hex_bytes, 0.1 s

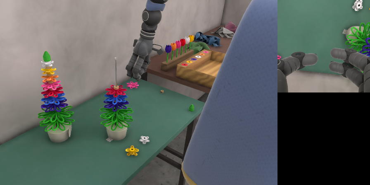R 8 463 976, -18 98 1, -46 -8 -88, 23, tips 0 -23 159, 15 22 160, -15 22 160. Camera 674, 1 49 87, 100 -3 0

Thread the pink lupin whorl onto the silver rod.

76971188283181E867D98800800800800800800800800800
